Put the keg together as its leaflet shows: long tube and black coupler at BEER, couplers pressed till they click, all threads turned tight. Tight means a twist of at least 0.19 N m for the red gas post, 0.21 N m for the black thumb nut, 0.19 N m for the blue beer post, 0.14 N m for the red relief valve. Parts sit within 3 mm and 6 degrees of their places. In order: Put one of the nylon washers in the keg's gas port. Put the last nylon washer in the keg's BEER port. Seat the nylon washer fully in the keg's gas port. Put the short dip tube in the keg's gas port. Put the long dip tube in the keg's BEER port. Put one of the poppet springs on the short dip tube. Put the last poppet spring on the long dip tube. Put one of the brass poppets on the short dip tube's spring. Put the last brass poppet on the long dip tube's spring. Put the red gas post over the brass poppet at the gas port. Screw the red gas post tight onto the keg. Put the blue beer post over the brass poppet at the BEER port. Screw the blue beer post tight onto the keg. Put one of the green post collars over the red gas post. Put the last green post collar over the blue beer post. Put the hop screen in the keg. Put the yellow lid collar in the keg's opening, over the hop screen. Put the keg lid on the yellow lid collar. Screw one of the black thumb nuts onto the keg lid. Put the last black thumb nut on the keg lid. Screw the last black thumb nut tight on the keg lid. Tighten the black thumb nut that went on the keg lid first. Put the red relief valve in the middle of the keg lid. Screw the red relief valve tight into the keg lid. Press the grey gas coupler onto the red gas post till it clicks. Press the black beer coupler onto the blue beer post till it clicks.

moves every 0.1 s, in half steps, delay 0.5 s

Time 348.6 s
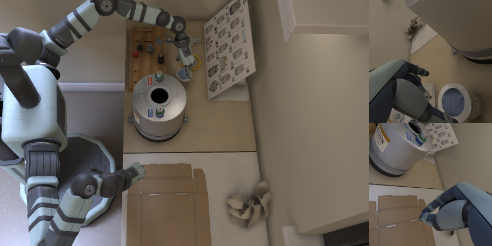C566 R483804333500600500574500567000t513537604i514546605m505537557r492535550e429775267 L528842465501600501446500584061t513510603i513411604m505463562r492467556e449766481

hold
hold
hold
hold
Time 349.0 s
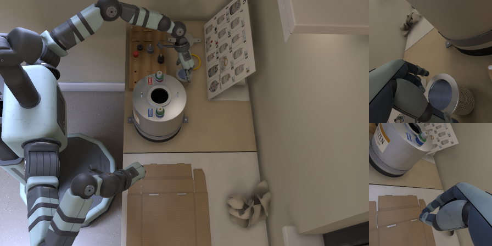C566 R482804333500600500574500567000t513537604i514546605m505537557r492535550e429775267 L529851467500600500446500584061t513510603i513411604m505463562r492467556e452774482

L498498498
hold
L498498498
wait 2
L500506500
L504514501
L504516501
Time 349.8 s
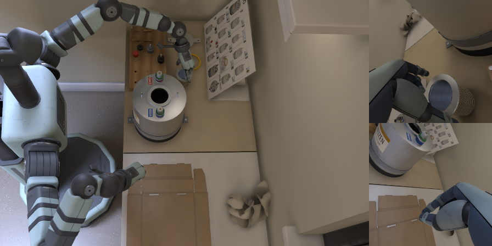C566 R482804333500600500574500567000t513537604i514546605m505537557r492535550e429775267 L529850466500600500446500584061t513510603i513411604m505463562r492467556e452774481

L502516502
L500512500
L498508500
hold
hold
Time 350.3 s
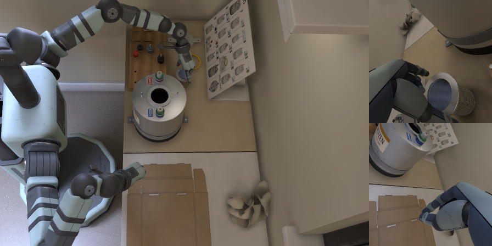C566 R482804333500600500574500567000t513537604i514546605m505537557r492535550e429775267 L530852466500600500446500584061t513510603i513411604m505463562r492467556e453775481

hold
L498498500500502500500t500492501i500503501
Lt500490501i500504501
L498498498500502500500i500504501
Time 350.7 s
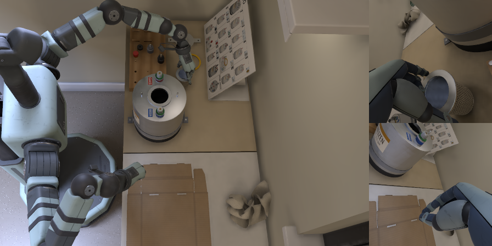C566 R482804333500600500574500567000t513537604i514546605m505537557r492535550e429775267 L530855467500600500446500584061t513510603i513411604m505463562r492467556e454778481

L498498498500502500500t500493501i500504501
L498498500500502500500t500498501
L496498501500502500500t500494501i500507502m500500499r500500499
L496498501500504500500t500490500i500511502m500500497r500500497
hold
Lm500500497
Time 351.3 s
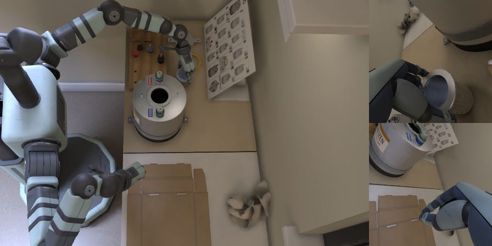C566 R482804333500600500574500567000t513537604i514546605m505537557r492535550e429775267 L530855467500600500447500585050t513502604i513415605m505463562r492467556e454778480

L498500500500502498500t500490501m500500497r500500498
Lr500500498
L498498500500500500500
Lt501490501m500500498r500500498
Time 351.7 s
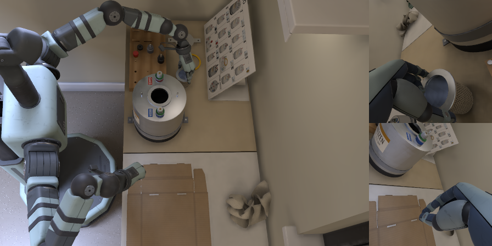C566 R482804333500600500574500567000t513537604i514546605m505537557r492535550e429775267 L530855467500600500449500586048t513500605i513416605m505463561r492467555e454778480

hold
L496496501m500500498r500500498
L496478501m500500498r500499498
L496456499
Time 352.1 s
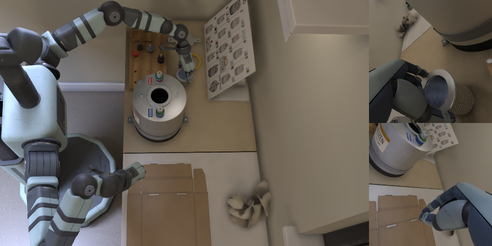C566 R482804333500600500574500567000t513537604i514546605m505537557r492535550e429775267 L530855467500600500450500587047t512500604i513418606m505463557r492467551e454779480

L494432493
L489416488m500499499r500499499
L489402484
L486396482500498500500
L486392480
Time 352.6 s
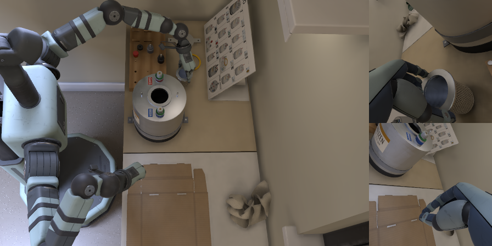C566 R483804333500600500574501567000t513537604i514546605m505537557r492535550e429775267 L530852467500600500450500587047t513500605i513418606m505463554r492466549e454778480

L488392480i500507502r500499499
L488392480500498502500
L485394479
L482396471
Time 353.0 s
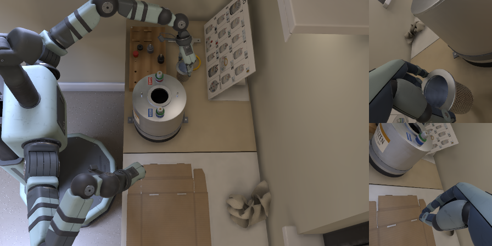C566 R482804333500600500574500567000t513537604i514546605m505537557r492535550e429775267 L528830463500600500450500586048t513500605i513418606m505462553r492465548e448763480

L478400464502498500500i500504500
L469412451i500503500
L469436451t499503499i500492498m500501509r500502509
L483468475t499500499i500494498
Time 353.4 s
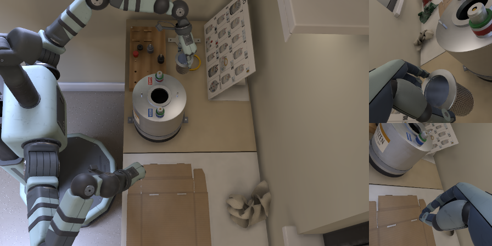C566 R482804333500600500574500567000t513537604i514546605m505537557r492535550e429775267 L526807458500600500449500586039t513494605i513422607m505462553r492464547e443752476

Li500497498
L501502504t500496500
L498500502t500495500i500504500
Li500505500
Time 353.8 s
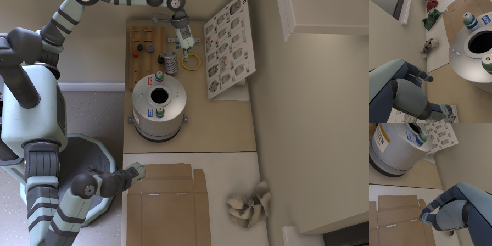C566 R482804332500600500574500567000t513537604i514546605m505537557r492535550e429775267 L521788449500600500448500585035t513491605i513425607m505463555r492465548e436742472

Li500505500
Lt500498500i500505500
Lt500498500i500505500
Lt500497500i500505500
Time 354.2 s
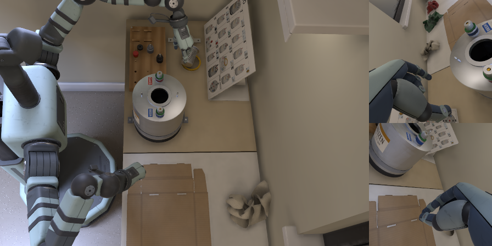C566 R483804333500600500574501567000t513537604i514546605m505537557r492535550e429775267 L521788448500600500448500585033t513489605i513423605m505463562r492466555e436742472

Lt500497500i500505500
Lt500497500i500505500
Lt500497500i500505500
Lt500496500i500505500
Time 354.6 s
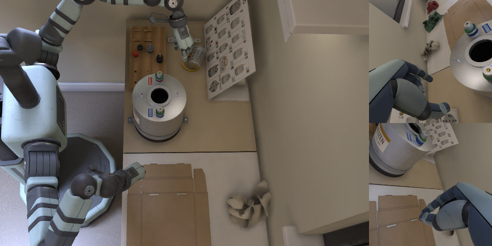C566 R482804333500600500574500567000t513537604i514546605m505537557r492535550e429775267 L520787448500600500448500585027t513486605i513429605m505463562r492466555e436742472

Lt500496500i500505500
Lt500496500i500505500
Lt500496500i500505500
Lt500496500i500505500
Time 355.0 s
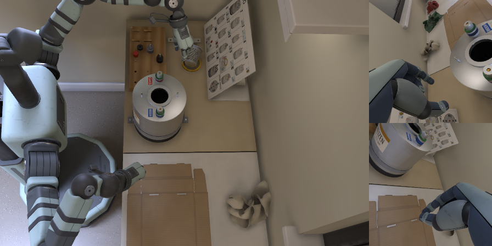C566 R482804333500600500574500567000t513537604i514546605m505537557r492535550e429775267 L520787448500600500448500585022t513483605i513435605m505463562r492466555e436742472

Lt500496500i500505500
Lt500496500i500505500
Lt500496500i500505500
Lt499495500i500505500
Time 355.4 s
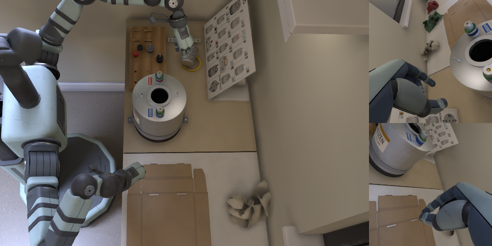C566 R482804333500600500574500567000t513537604i514546605m505537557r492535550e429775267 L520787448500600500448500585014t513478605i513441605m505463562r492466555e436742472

Lt500495500i501506500
Lt500495500i501506500
Lt500495500i501506500
Lt500496500
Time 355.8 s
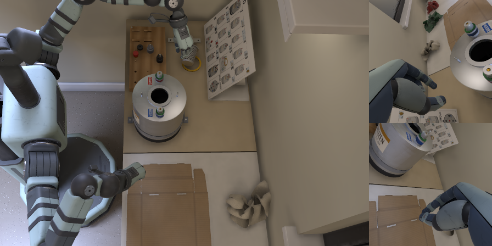C566 R482804333500600500574500567000t513537604i514546605m505537557r492535550e429775267 L520787448500600500448500585007t513474605i513446606m505463562r492466555e436742472

Lt499503501i500495502m500500505
Lt499518503i501483503m499496520
Lt500534501i503467501m499477537
Lt501532499i504465497m500457537
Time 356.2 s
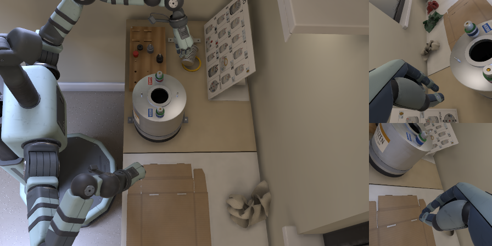C566 R482804333500600500574500567000t513537604i514546605m505537557r492535550e429775267 L520787448500600500448500585000t513469605i514453606m505463562r492466555e436742472

Lt501528495i503477497m501452522
Lt500517496i503488497
Li503491498m501484500
Lt500504499i502493498
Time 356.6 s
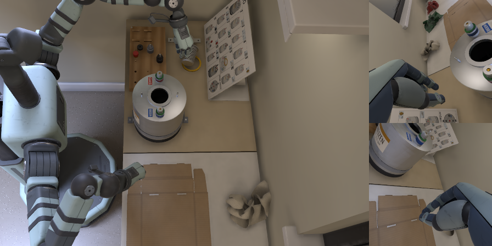C566 R482804333500600500574500567000t513537604i514546605m505537557r492535550e429775267 L520787448500600500448500585021t512482608i515438609m504460583r492466555e436742472

Lm500498500
hold
hold
L502516518500494500500t500492501i500503501m500503500
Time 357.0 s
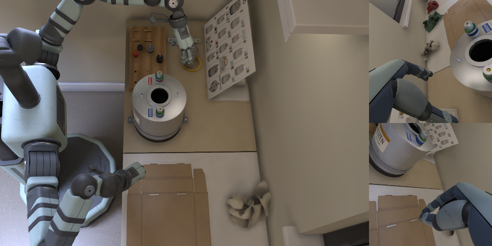C566 R482804333500600500574500567000t513537604i514546605m505537557r492535550e429775267 L520787448500600500448500585081t513510603i519416606m505412605r492466555e436742472

L507538535500488500500t500491501i500506501m500506500
L513556552498482500500t500492501i500509501m500505500
L517566564498478500500t500496500i500505500m500505500
L519574570498474500500i500504500m500505500
L519574570498470500500t500498500i501500500m500501500
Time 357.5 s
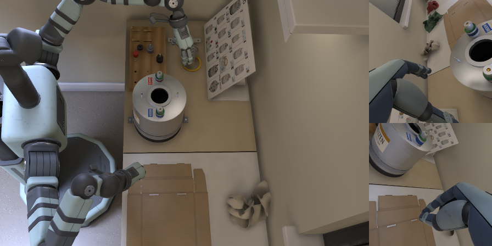C566 R482804333500600500574500567000t513537604i514546605m505537557r492535550e429775267 L520787448500600500448500585081t513511603i520411604m505411605r492466555e436742472

L518574568496468501500t500494501i500503500m500503500r500500499
L518574568496468501500t499500500i500501500r500501500
L519576570498468500500t500501500
L520576569498468502500
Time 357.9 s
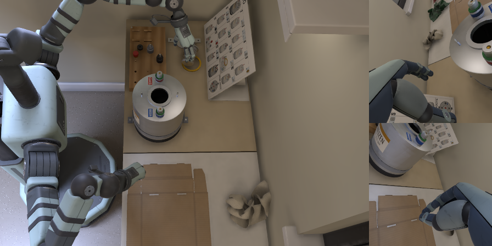C566 R483804333500600500574500567000t513537604i514546605m505537557r492535550e429775267 L524801460499600499436500577071t513501604i520419605m505417605r492466555e438747477

L520574567498468502500
L520574567498468500500t500501500
L518574568498470500500
L518574568498472500500r500499500
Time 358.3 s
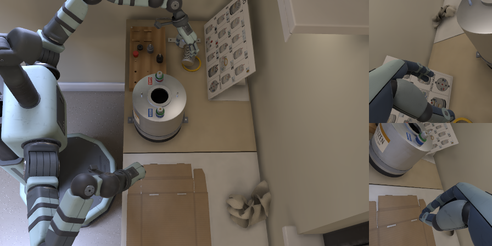C566 R482804333500600500574500567000t513537604i514546605m505537557r492535550e429775267 L528818475498600497419501559065t513498605i520421605m505420605r492466555e440756483

L519570561498476500500
L515566552498482500500
L508552531500490500500
L503538514
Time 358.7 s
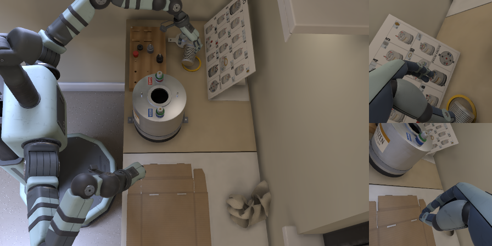C566 R483804333500600500574500567000t513537604i514546605m505537557r492535550e429775267 L532832488498600495409500541067t513500605i520421605m505421605r492467556e444764486

L501520504
hold
hold
hold
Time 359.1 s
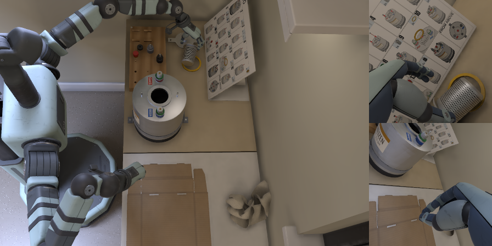C566 R483804333500600500574500567000t513537604i514546605m505537557r492535550e429775267 L536850503498600493403499523067t513501605i520421605m505421605r492466555e450782487

hold
L498510500500496498500
L498522500498496498500
L498530500498496500500
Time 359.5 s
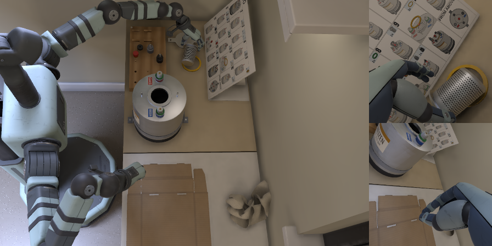C566 R482804333500600500574500567000t513537604i514546605m505537557r492535550e429775267 L537854504498600493403500522067t513501605i520421605m505421605r492466555e451785487

L498532500
L498530500
L496526499500500498500
L496520499
L498514500
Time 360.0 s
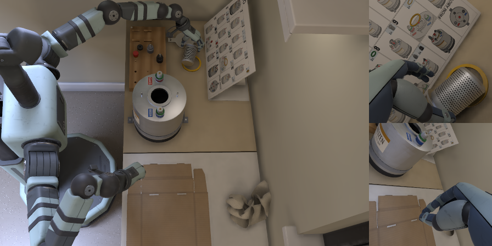C566 R482804333500600500574500567000t513537604i514546605m505537557r492535550e429775267 L537856504499600492402500521067t513501605i520421605m505421605r492466555e451787487

L498508498
hold
hold
hold
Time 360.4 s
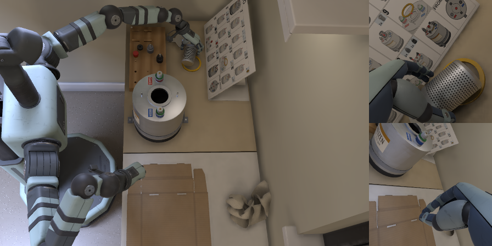C566 R483804333500600500574501567000t513537604i514546605m505537557r492535550e429775267 L537863505499600492402500519067t513501605i520421605m505421605r492466555e452792487

hold
Lt500498500i500501500m500502500
Lt500495500i500505500m500505500
L498498498500502500500m500505500
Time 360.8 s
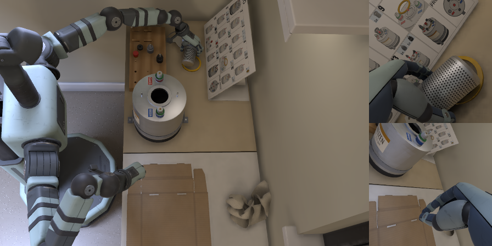C566 R482804333500600500574500567000t513537604i514546605m505537557r492535550e429775267 L537865505499600492402501519067t513501605i520421605m505421605r492466555e452794486

Lt500495500i500505500m500505500
L498498498500502500500t500495500i500505500m500505500
Lt500495500i500505500m500505500
L496498501500502500500t500501500i500499500m500505500
L496498499500504498500t500498500i500501500m500501500
L498498498t500492500i500503500m500502500r500500499
L498498498500502500500t500486499i500506500m500503499r500500497
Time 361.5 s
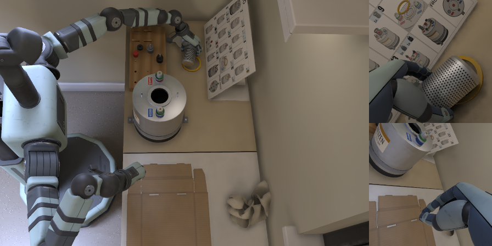C566 R482804333500600500574500567000t513537604i514546605m505537557r492535550e429775267 L537865505499600492402500520056t513495605i520426605m505426605r492466555e452795486

Lm500505499
Li499507500m500506499
Lm500507499r500500498
Lr500500498
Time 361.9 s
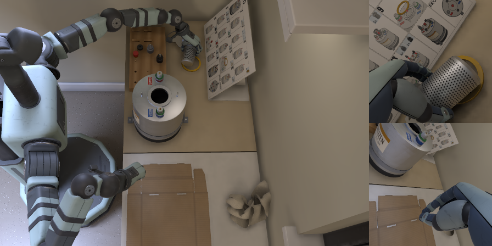C566 R482804333500600500574500567000t513537604i514546605m505537557r492535550e429775267 L537865505499600492403501522055t513495604i520428605m505429605r492466555e452796486

Lt501488500r500500498
hold
Lr500500498
L496496499
hold
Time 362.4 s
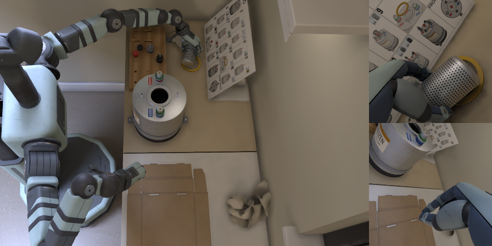C566 R482804333500600500574500567000t513537604i514546605m505537557r492535550e429775267 L537865504499600492403501523052t512493604i520429605m505429605r492466551e452796486

L496498499t501487499r500499498
hold
hold
L496478499
L493458495r500499499
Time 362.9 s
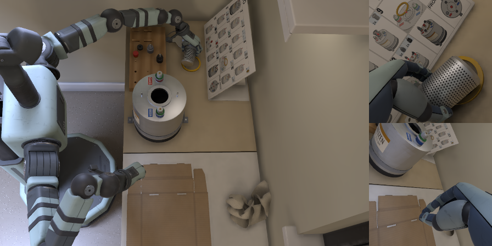C566 R482804333500600500574500567000t513537604i514546605m505537557r492535550e429775267 L537865504499600492403501523052t513493605i520429606m505429605r492466549e452796486

L483454485511502494500
L470460475520506490500
L464462473524506489500e466410511
L461466467534508485500
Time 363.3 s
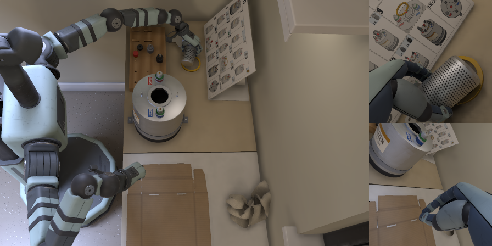C566 R482804333500600500574501567000t513537604i514546605m505537557r492535550e429775267 L537865504499600492403501523052t513493605i520429606m505429605r492465548e452794486

L455466460545512479500
L448466456554514475500
L445468452559516471500
L445472452561516471500
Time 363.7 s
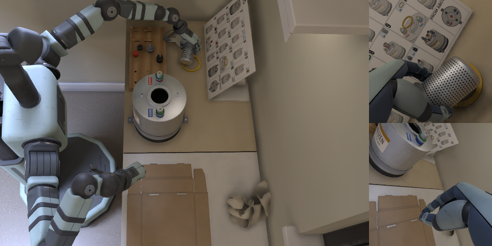C566 R482804333500600500574501567000t513537604i514546605m505537557r492535550e429775267 L534856501504600502403503526052t513493605i520429606m505429605r492464547e446775489

L443480453561516471500
L441486453561516471500
L441492451563516471500
L440500449561516471500
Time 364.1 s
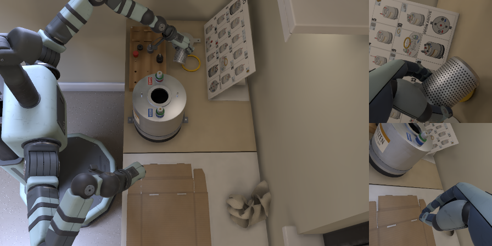C566 R482804333500600500574501567000t513537604i514546605m505537557r492535550e429775267 L525848494522591535407508536052t513493605i520429606m505429605r492464547e438757486

L441506453554514473500
L443510461546510476500
L459516470528506486500
L476522483511502494500
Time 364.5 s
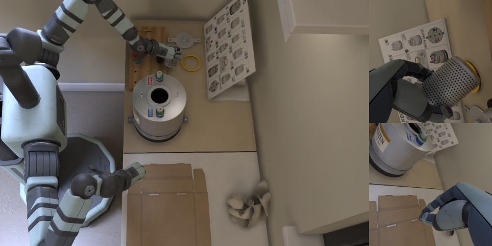C566 R482804333500600500574500567000t513537604i514546605m505537557r492535550e429775267 L515843485542564564413508550052t513493605i520429606m505429605r492464547e439751480

L487516497e515524493
Le507510493
hold
hold
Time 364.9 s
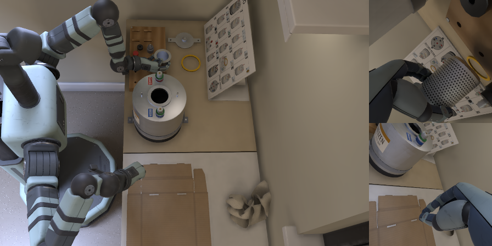C566 R483804332500600500574501567000t513537604i514546605m505537557r492535550e429775267 L502844473559522577421500561052t513493605i520429606m505429605r492464547e457758454

hold
hold
hold
hold
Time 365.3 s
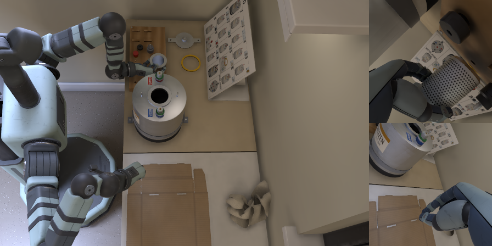C566 R482804333500600499574501567000t513537604i514546605m505537557r492535550e429775267 L500847472560519578421500561052t513493605i520429606m505429605r492464547e459762453

hold
L501500504
hold
hold
hold
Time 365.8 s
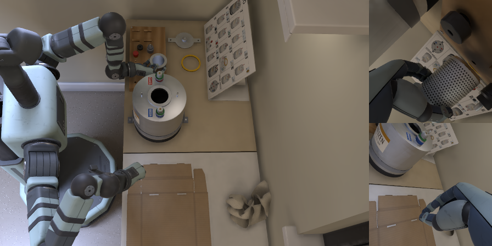C566 R482804333500600500574500567000t513537604i514546605m505537557r492535550e429775267 L500847472560519578421500561052t513493605i520429606m505429605r492464547e459762453

L496502501
L496506501
L498510500
L498510502
L498510502
L498508500
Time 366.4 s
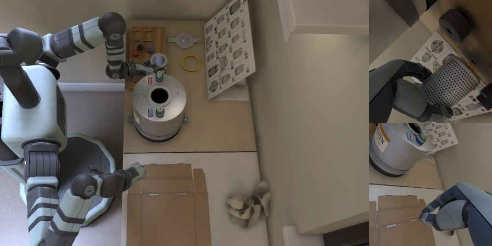C566 R482804333500600500574500567000t513537604i514546605m505537557r492535550e429775267 L501847472560519578421500561052t513493605i520429606m505429605r492464547e459762453

L498508500
L498508502
L498506502
L496504501
